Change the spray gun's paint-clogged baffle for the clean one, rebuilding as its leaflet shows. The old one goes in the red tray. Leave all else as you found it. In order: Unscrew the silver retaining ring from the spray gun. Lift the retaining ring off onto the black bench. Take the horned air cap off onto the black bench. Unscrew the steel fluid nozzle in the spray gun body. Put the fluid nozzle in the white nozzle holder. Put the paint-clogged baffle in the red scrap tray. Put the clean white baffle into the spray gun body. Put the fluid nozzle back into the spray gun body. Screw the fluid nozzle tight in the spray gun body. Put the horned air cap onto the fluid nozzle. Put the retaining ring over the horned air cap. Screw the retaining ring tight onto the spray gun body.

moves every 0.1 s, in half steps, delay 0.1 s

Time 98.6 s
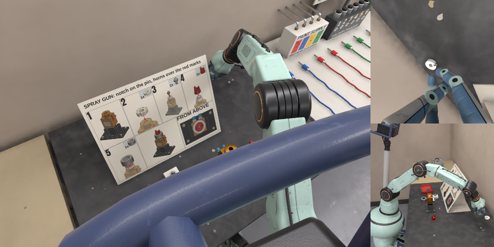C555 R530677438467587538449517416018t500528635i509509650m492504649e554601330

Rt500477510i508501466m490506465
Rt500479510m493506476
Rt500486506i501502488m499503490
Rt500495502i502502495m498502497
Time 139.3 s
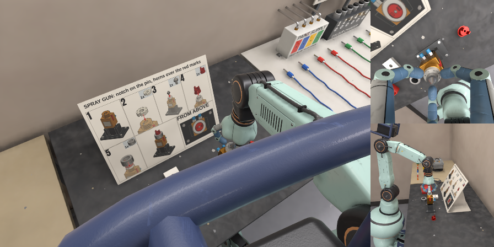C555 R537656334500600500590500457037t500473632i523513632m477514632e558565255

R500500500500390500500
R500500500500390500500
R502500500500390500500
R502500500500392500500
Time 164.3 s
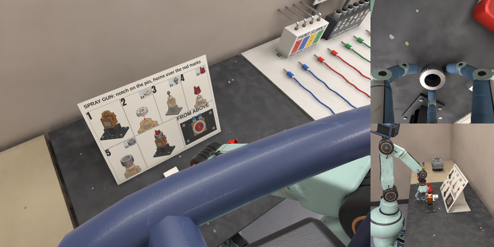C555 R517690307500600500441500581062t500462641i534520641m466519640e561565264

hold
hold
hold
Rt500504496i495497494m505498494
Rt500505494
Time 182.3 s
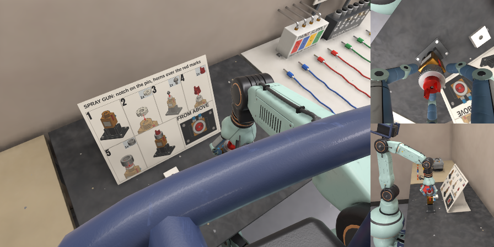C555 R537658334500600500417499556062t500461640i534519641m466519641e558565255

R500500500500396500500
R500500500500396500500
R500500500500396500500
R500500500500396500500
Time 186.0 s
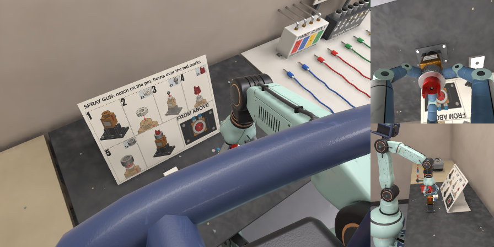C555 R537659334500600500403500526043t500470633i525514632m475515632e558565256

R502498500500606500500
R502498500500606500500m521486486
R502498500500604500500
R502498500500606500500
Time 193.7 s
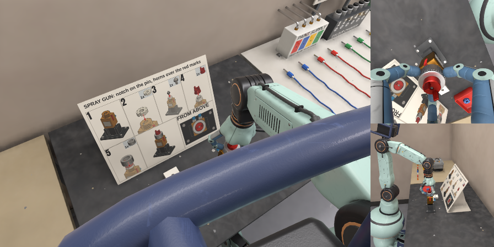C555 R537659334500600500443499418047t500467634i527516633m473516633e557565256

Rt500502501i496498499m505497498
Rt500508498i487492494m514492492
Rt500515493i479488488m521488486
R500500500502524500500t500516492i479488487m522488486
R500498500500566500500t500516492m521488487
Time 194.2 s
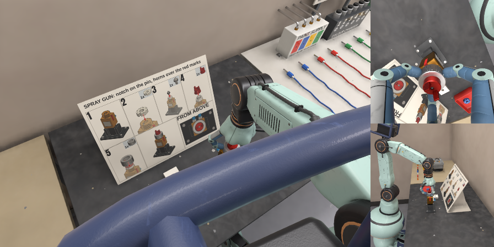C555 R537659334500600500443500418043t500470633i526515633m475514632e557565256

R502498500500596500500m520488487
R502498500500606500500
R500498500500606500500
R500498500500608500500
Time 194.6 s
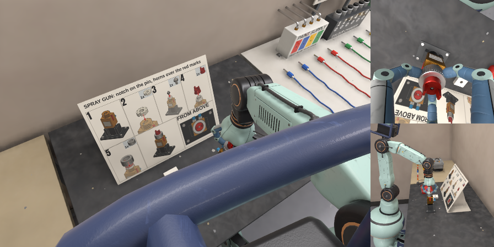C555 R537659334500600500405500468043t500470633i525515633m475514632e557565256

R500498498500608500500
R500498498500606500500
R500498498500608500500
R500498498500608500500
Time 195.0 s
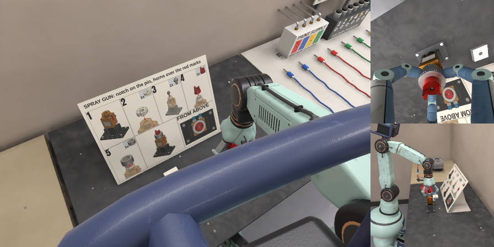C555 R537659334500600500412500547043t500470633i525515633m475514632e557565256

R500498498500606500500
R500498498500606500500
R500498498502606500500i481487488m520488488
R500498498502608500500
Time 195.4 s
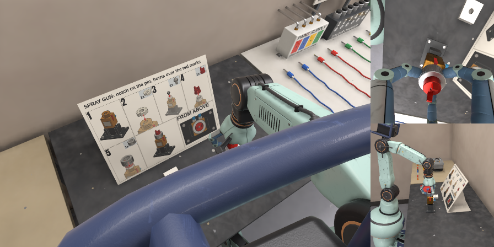C555 R537659334500600500464500593043t500470633i525515633m475514632e557565256

R500498498500608500500
R498498500500606500500
R498498500500606500500
R498498498500608500500
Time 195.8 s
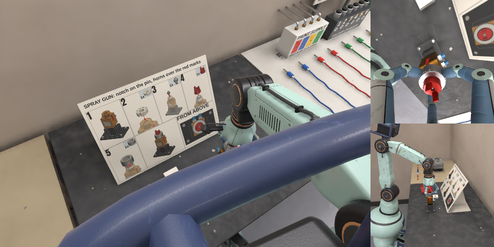C555 R538659334500600500552500585043t500470633i525515633m475514632e557565256

R498498500500608500500
R498498500500606500500
R498498500500598498500
R498498500500586498500
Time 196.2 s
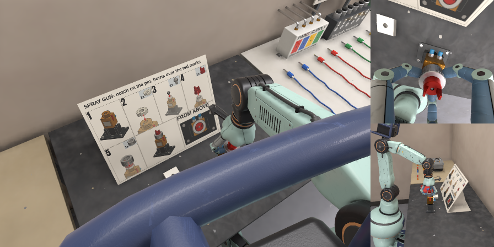C555 R538659334500600500595500530043t500470633i526515633m475514632e557565256

R498498500500572500500
R500498502500562500500t500516491m518486488
R500498502500556500500
R500498502500548500500
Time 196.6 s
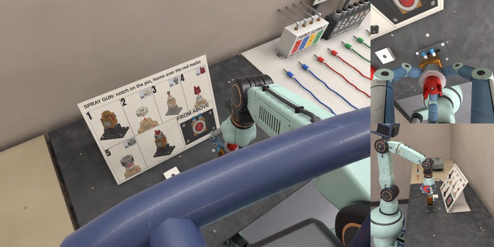C555 R537659334500600500595500470043t500470633i527513633m477516632e557565256

R500500502500534500500i477492487m515482487
R500500502500518500500i476495487m514479487
Ri475497488m513478488
Rm512477487
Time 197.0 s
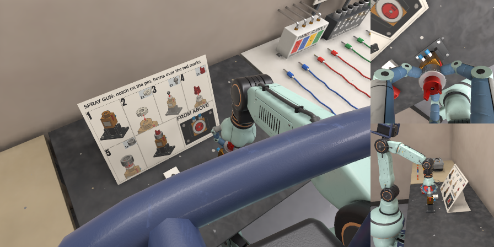C555 R537659334500600500582500443043t500470633i529508632m479520632e557565256

Ri474498487m512476487
Rt500509496i487497494m508487494
Rt500501500i500499500m501500500
R500498502500502500500t500498500i502501500m498501500
Rt500496501i503502501m496502500
R500500500t500493505i507507509m490503509
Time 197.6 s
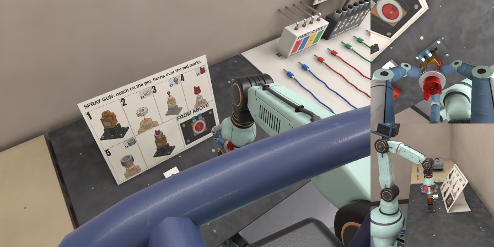C555 R537659334500600500583500444047t500468634i531509633m477522633e557565256

Rt500491508i505509509m489503510
R500494500500500498500t500495505i502507505m492498506
R500480500t500499502i498504501
R500462500m500496499
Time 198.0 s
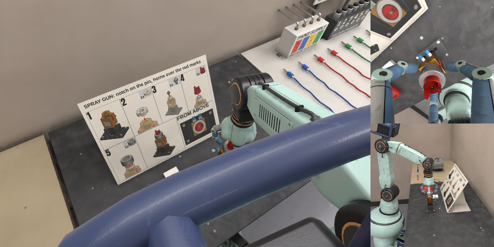C555 R537658334500600500582500443065t500460641i536517641m467524642e557565256

R500444500i499502500
R498434500506498501500m500499500
R494428503515494504500
R488424503521492508500
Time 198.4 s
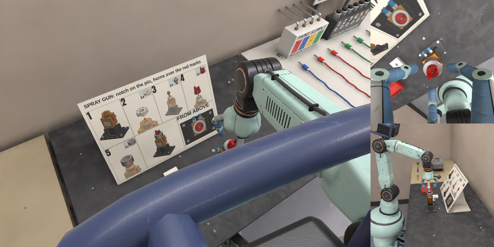C555 R537645334499600503583502444063t500461641i534519641m466520641e559565252

R483426508525492511500
R477432511529492511500
R475436513529490511500
R475444511529490511500
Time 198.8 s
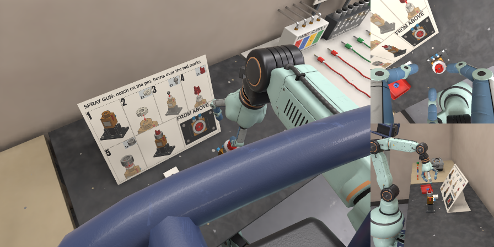C555 R533631336492598520585517451063t500461641i534520641m466520641e562566241

R475452511529490511500
R481462510529492511500
R485470508527492511500
R488480503523492509500
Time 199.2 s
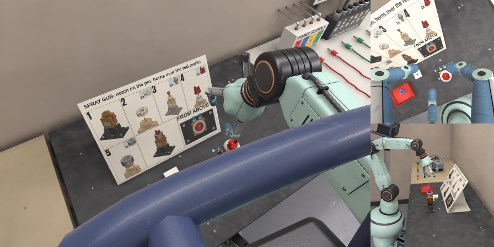C555 R528619340481588543586535464063t500461641i534520641m466520641e566568232

R490486503519496506500
R494492503512498503500
hold
hold
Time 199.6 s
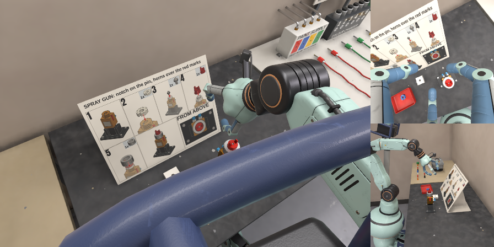C555 R526616341477582552586542471063t500461641i534520641m466520641e569570227

hold
hold
hold
hold
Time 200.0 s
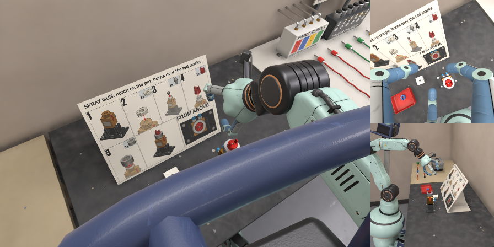C555 R526616341477582552586542471063t500461641i534520641m466520641e569570226

hold
hold
hold
hold
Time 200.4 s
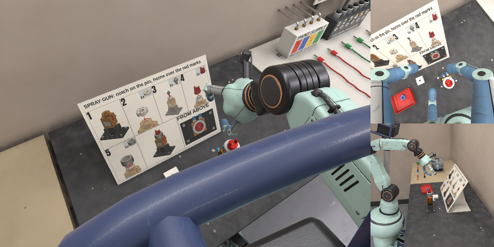C555 R526616341477582552586542471063t500461641i534520641m466520641e569570226

done
